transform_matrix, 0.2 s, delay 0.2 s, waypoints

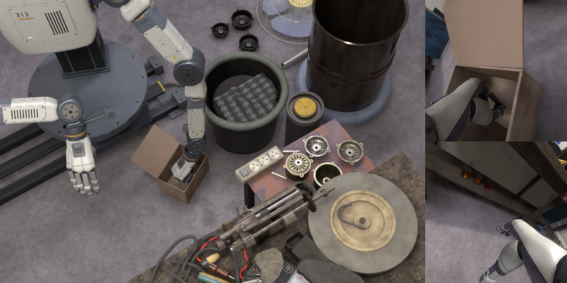R 516 73 542, 0 0 -100, 100 0 0, 96, tips 15 -12 123, 21 106 124, 4 106 125, -13 107 122, -28 104 102. L 331 322 26, 14 24 -96, -26 95 20, 3, tips 15 -35 125, 16 -61 126, 7 -44 67, -9 -41 59, -21 -41 53. Base. Camera 1323 405 2072, -49 1 -87, 14 99 -6
right matrix: 0.001 1.000 -0.001 0.516 1.000 -0.001 0.000 0.073 0.000 -0.001 -1.000 0.542; gripper: 0.096; thumb: 0.015 -0.012 0.123; index: 0.021 0.106 0.124; middle: 0.004 0.106 0.125; ring: -0.013 0.107 0.122; little: -0.028 0.104 0.102
left matrix: -0.955 -0.258 0.144 0.331 -0.219 0.945 0.242 0.322 -0.199 0.200 -0.959 0.026; gripper: 0.003; thumb: 0.015 -0.035 0.125; index: 0.016 -0.061 0.126; middle: 0.007 -0.044 0.067; ring: -0.009 -0.041 0.059; little: -0.021 -0.041 0.053
base: 0.000 0.000 0.000

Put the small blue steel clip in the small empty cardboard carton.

right matrix: 0.001 1.000 -0.001 0.516 1.000 -0.001 0.000 0.073 0.000 -0.001 -1.000 0.543
left matrix: -0.952 -0.272 0.137 0.332 -0.235 0.942 0.240 0.320 -0.195 0.197 -0.961 0.042; gripper: 0.000; thumb: 0.016 -0.045 0.122; index: 0.017 -0.051 0.122; middle: 0.007 -0.044 0.063; ring: -0.010 -0.041 0.057; little: -0.021 -0.042 0.051
